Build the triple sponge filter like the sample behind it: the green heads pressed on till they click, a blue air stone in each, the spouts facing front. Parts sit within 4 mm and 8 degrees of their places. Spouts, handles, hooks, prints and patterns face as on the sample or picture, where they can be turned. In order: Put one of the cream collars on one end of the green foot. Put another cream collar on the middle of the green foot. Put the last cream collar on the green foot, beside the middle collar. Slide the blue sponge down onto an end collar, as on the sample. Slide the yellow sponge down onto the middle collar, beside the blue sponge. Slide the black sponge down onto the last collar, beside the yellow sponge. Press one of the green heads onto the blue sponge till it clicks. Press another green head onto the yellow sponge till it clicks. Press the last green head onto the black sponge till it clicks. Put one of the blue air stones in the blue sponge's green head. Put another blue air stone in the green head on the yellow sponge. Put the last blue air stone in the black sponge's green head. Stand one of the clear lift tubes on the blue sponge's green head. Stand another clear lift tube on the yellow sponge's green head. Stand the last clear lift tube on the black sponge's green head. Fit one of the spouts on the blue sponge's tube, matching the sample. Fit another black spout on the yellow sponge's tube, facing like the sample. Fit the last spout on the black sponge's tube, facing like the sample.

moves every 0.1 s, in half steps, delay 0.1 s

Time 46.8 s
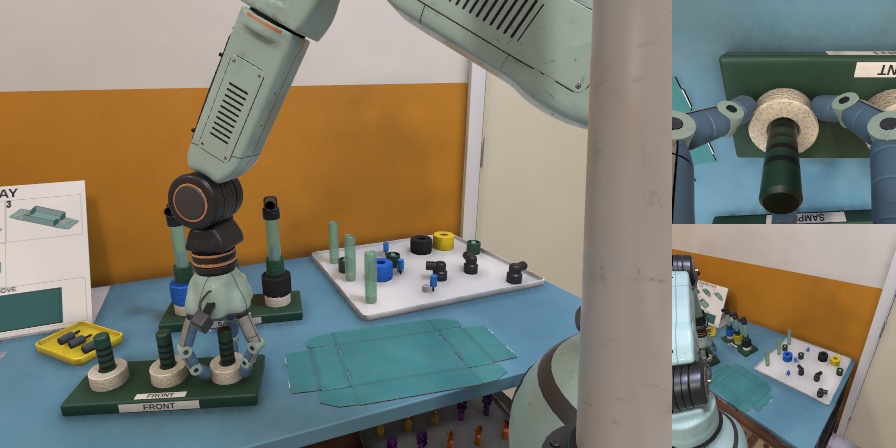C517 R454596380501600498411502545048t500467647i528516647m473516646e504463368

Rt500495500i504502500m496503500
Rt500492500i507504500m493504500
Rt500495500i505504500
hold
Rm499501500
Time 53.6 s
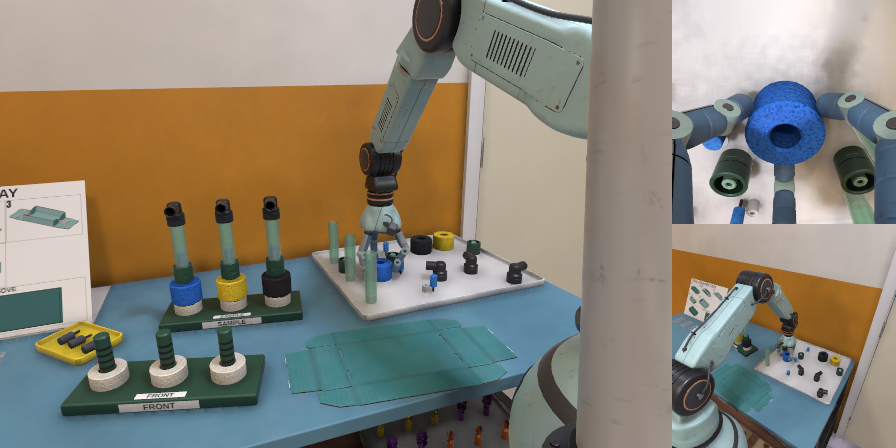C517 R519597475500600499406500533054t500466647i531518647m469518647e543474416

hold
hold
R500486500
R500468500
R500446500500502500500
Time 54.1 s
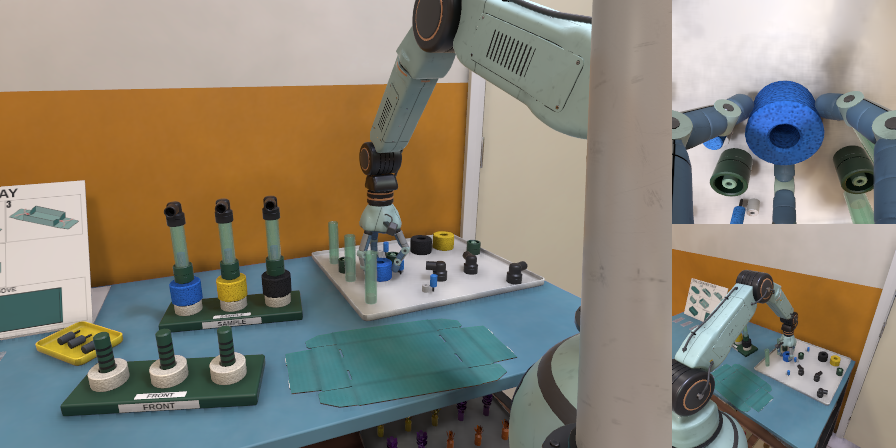C517 R519595475500600499406500533053t500466647i530517647m469518646e543472415

R500432500
R500422500
R501422496500502500500
R500430481
R497440461
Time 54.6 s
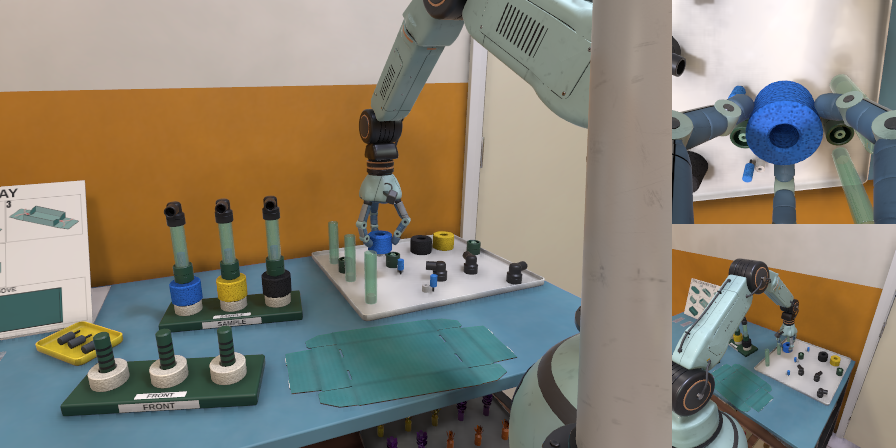C517 R519576474500600500406500534053t500466647i530517647m469518646e546460408

R491448433500502500500
R486456412
R483464402497502499500
R476472400497502499500
R469476401
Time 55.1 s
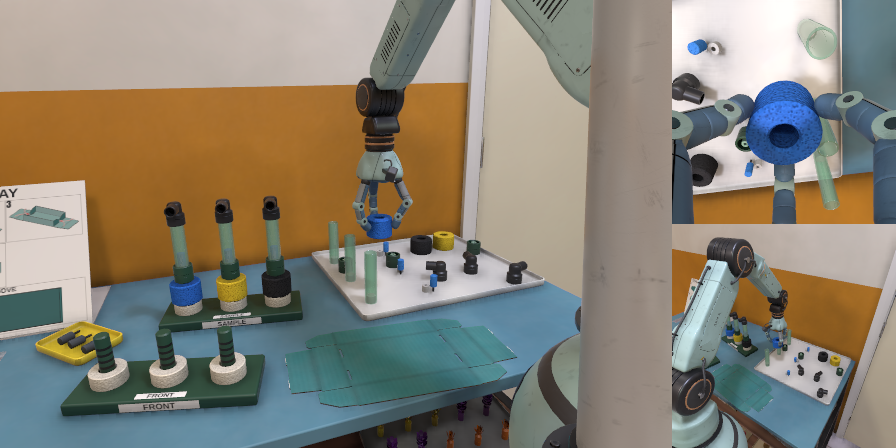C517 R516563453500600500407500536053t500466647i530517647m470518646e547444391

R465480400498502501500
R459484402498504501500
R452486405
R447488408
R443490410498502501500
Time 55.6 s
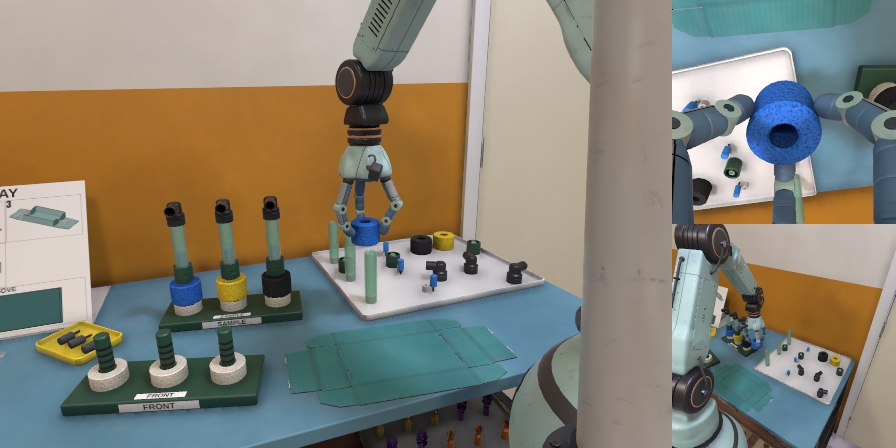C517 R506558426500600500407500538052t500467647i530517647m470518646e545435376

R436492414
R431494418498502501500
R427496424
R421498426498502501500
R415500432
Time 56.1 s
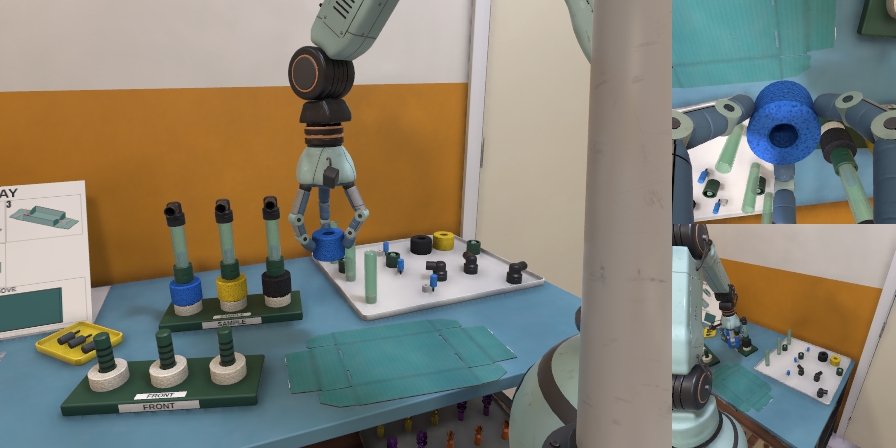C517 R488556404500600500408500539052t500467647i529517647m470518646e539434367

R412500437498502501500i497500499m503498499
R410504442498504501500
R406504448
R401506454i497499499
R399508461501502502500
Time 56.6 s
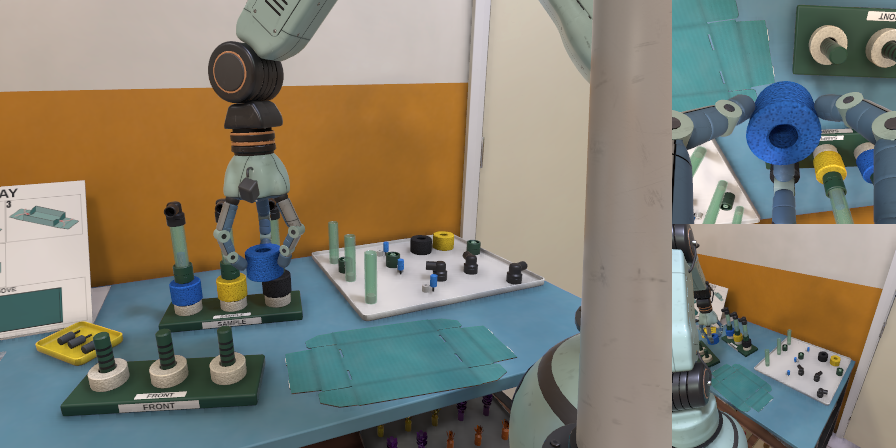C517 R464557387501600500409501542052t500467647i529518646m470517646e525441363

R398510468i497498499
R397510472498502501500
R395514477498502501500
R395516484
R395520490501502502500
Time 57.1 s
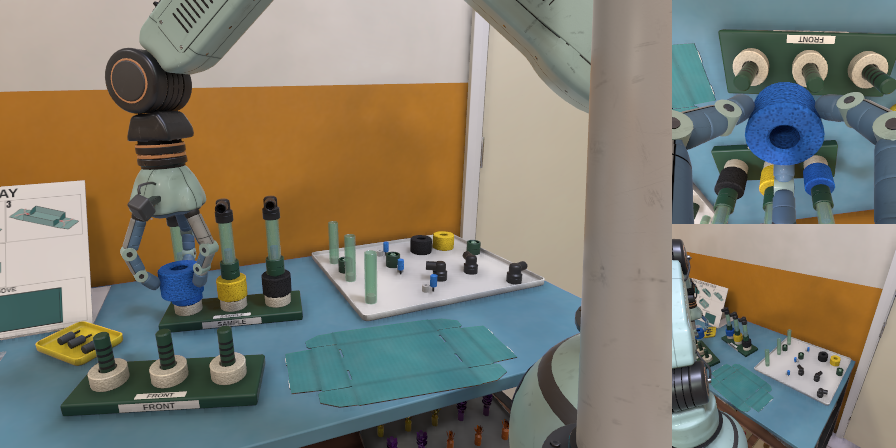C517 R436560379501600499410502543053t500467647i529518646m469518646e507456362

R398524493
R411528499501502502500
R425530503
R453530504i498497499m504499499
R478528503
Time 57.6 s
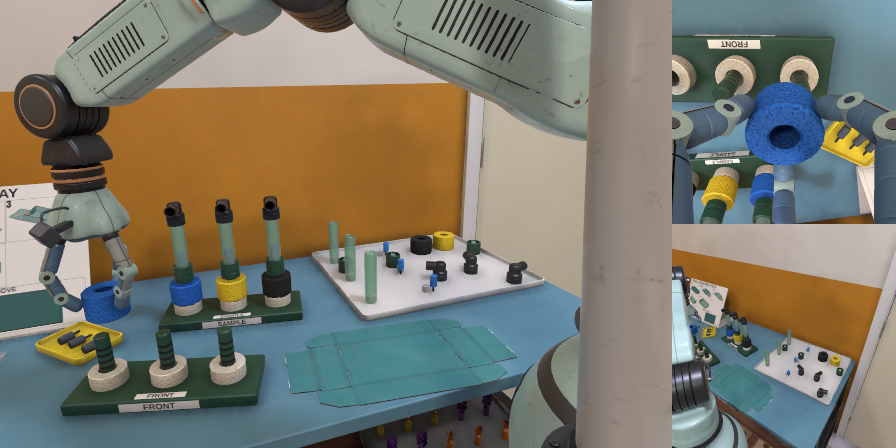C517 R412567377502600500411502545053t500466647i530518646m469518646e492478361

R492516503
hold
hold
hold
R500510500
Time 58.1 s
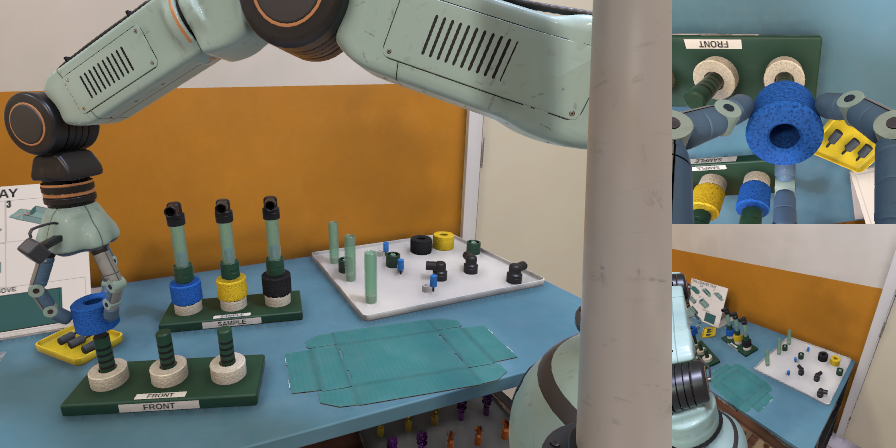C517 R411570378501600500411501545053t500466647i530517646m470518646e491479361

R500518500
R500518500
R500514500
R502514499
R502514499i496499500m502498500
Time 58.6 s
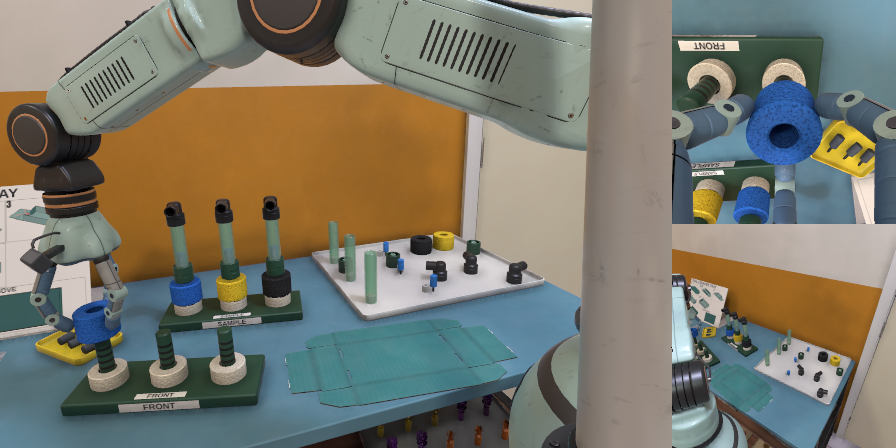C517 R411574378501600500411501545053t500467647i530517646m470518646e490481362

R500508500
hold
hold
R500502500499502498500i498499499
Rt500501500i499500500m501499500
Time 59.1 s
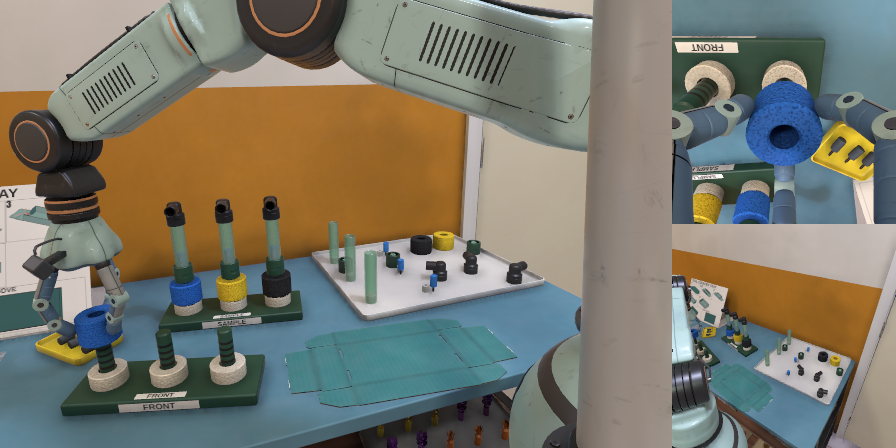C517 R411575378501600500411501545053t500467647i529517646m469518646e490482362

Rt500499500i501501500m499501500
Rt500496500i503502500m497502500
Rt500497500
Ri502501500
R500498500t500498500m500499500
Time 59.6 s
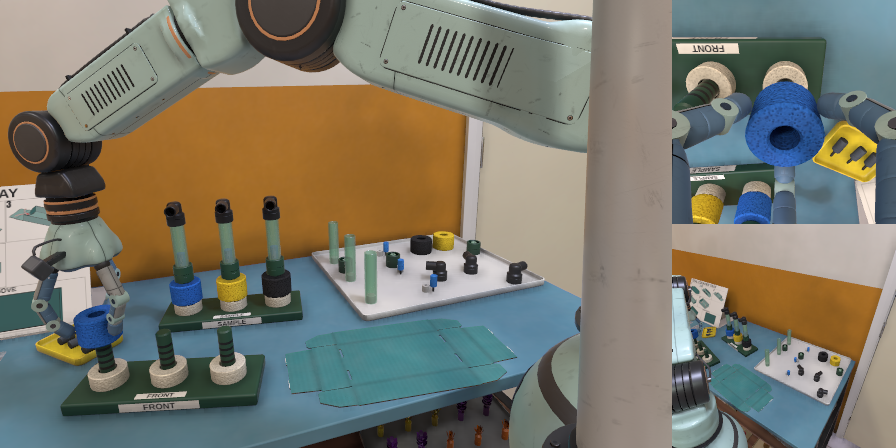C517 R411575378501600499411502545059t500463647i532519646m467520646e490482362

R501486502t500499500
R499474503501500502500
R498468501
R500468500
R500480500
